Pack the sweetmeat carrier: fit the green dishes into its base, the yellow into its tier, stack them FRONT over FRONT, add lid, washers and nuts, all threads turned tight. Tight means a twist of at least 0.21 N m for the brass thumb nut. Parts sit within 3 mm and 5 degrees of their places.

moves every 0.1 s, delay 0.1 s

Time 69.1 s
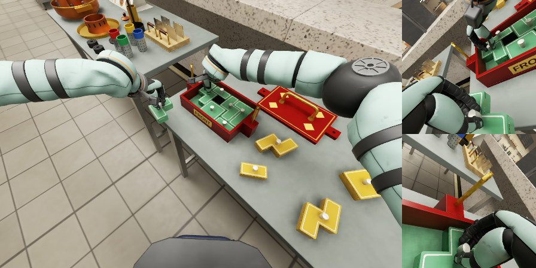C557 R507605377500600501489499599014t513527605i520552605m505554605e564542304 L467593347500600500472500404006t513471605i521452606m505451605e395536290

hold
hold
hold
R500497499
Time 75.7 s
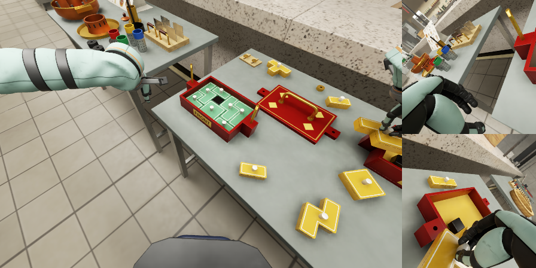C557 R628586316499600499584501446007t513530605i520549606m505550605e624519260 L453590353500600503531503405022t512478604i520443605m505443605e399532293

R556507496500520499500 L441490479499482500500
R550508497500518499500 L441490479499482500500
R542507497500515498500 L441490479499481500500
R531505497500511498500 L441489479499481500500
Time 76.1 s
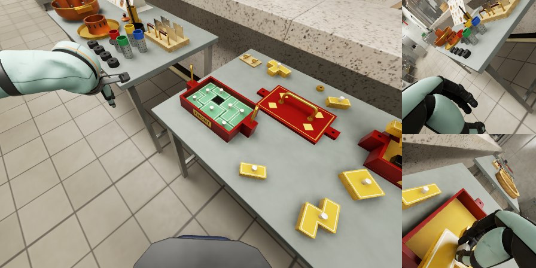C557 R651590315499600499564500423007t513530605i520549606m505550605e625523262 L428587344500600502556502417022t512478604i520443605m505443605e385527279

R520503498501507499500 L440489479499481500500
R509501499501503499500 L440489479499481500500
L441490479499481500500
R500498499500500499500 L441490479499481500500
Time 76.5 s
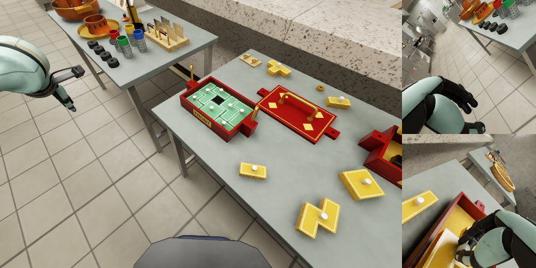C557 R659592314500600499557500418007t513530605i520549606m505550605e624526265 L402582336500600502577501436022t512478604i520443605m505443605e376524262

L441489480500481501500
L442489480500481501500
L443490479499482500500
L448490481499484500500
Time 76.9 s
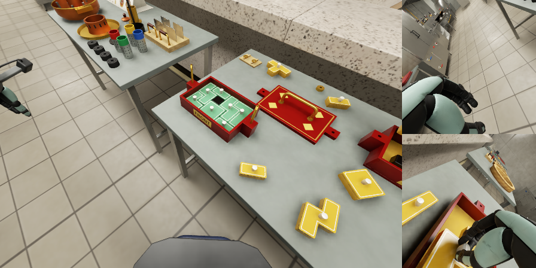C557 R659592314500600499557499418007t513530605i520549606m505550605e624527266 L377578327500600501592500460022t512478604i520443605m505443605e372522248

R499497499 L455491484500486500500
L467494488500489501500
L478495491499493501500
L489497495500496501500
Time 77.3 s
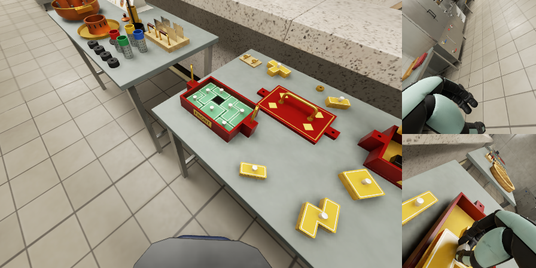C557 R659592314500600499557499418007t513530605i520549606m505550605e624527266 L359575321500600500598500479022t512478604i520443605m505443605e371521241

L497498498
L500498499500500500500
hold
L500499499
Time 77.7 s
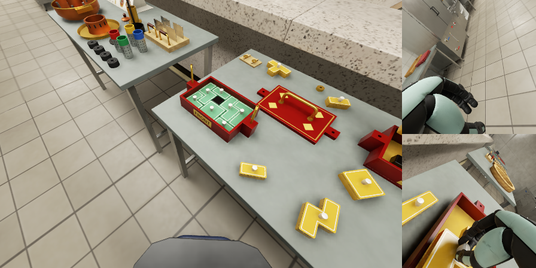C557 R659592314500600499557499418007t513530605i520549606m505550605e624527266 L357575320500600500598500481022t512478604i520443605m505443605e371521241

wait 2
L500499499
Rt499507498i500496499
hold
L500499499
hold
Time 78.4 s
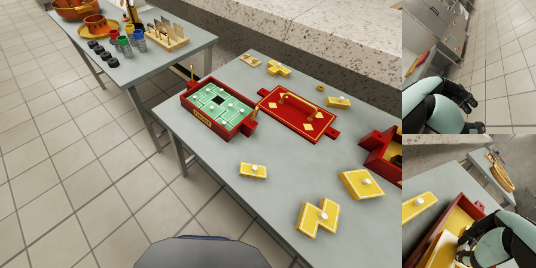C557 R659592314500600499557499418007t512530605i521548605m505550605e624527266 L357575320500600500598500481022t512478604i520443605m505443605e371521241

hold
R499499497500502500500
R499499496500504499500
R500498496499505499500
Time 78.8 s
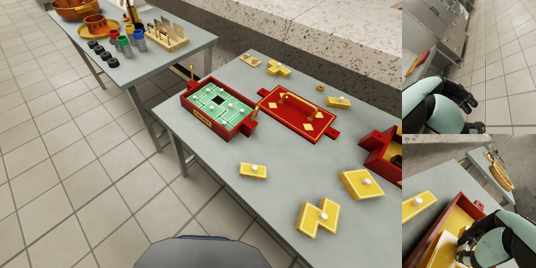C557 R659592314500600499555499417007t512530605i521548605m505550605e624527266 L357575320500600500598500481022t512478604i520443605m505443605e371521241

R500498496499505499500
R500500497
R500501498
R499502499t501508498
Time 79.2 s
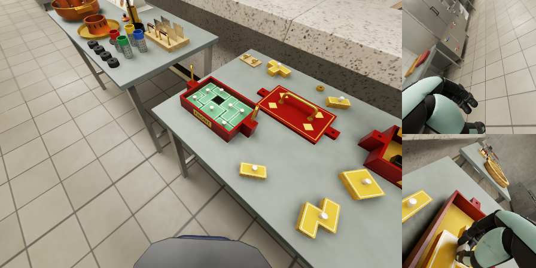C557 R659592313502600498551497414007t512530605i521548605m505550605e624527266 L357575320500600500598500481022t512478604i520443605m505443605e371521241

R499505499
R500507500
R500509501
R500510500
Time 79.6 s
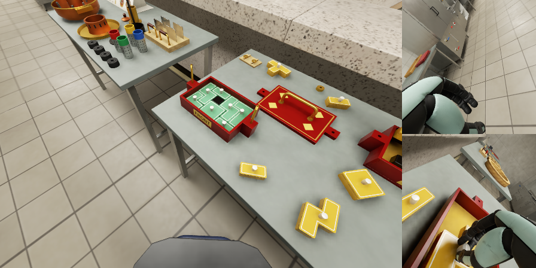C557 R659596313502600498551497414006t512530605i521548605m505551605e623529267 L357575320500600500598500481022t512478604i520443605m505443605e371521241

R500511499
R500512499
R500512499
R499510499
